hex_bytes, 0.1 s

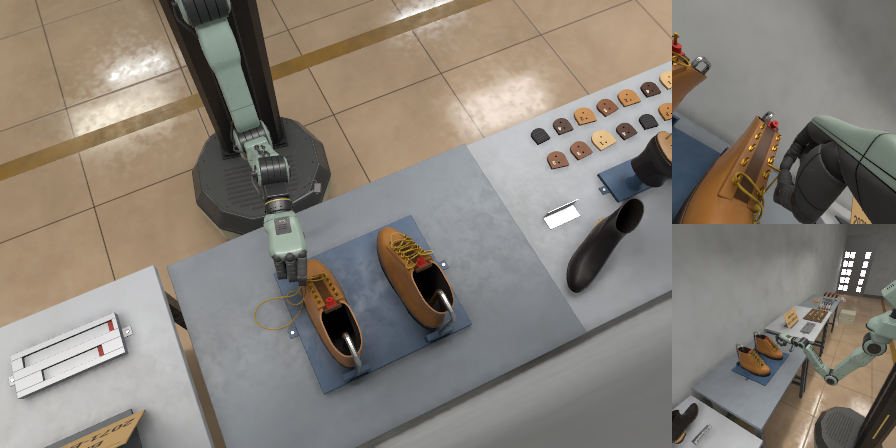R -98 1094 321, 11 76 -64, 16 -65 -74, 0, tips 22 47 129, 25 63 131, 9 54 76, -13 51 67. Camera 1236, -2 92 39, 100 2 0

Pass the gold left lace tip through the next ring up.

8527DE80E7FF7F1800FF4800800800800800800800800800800800800
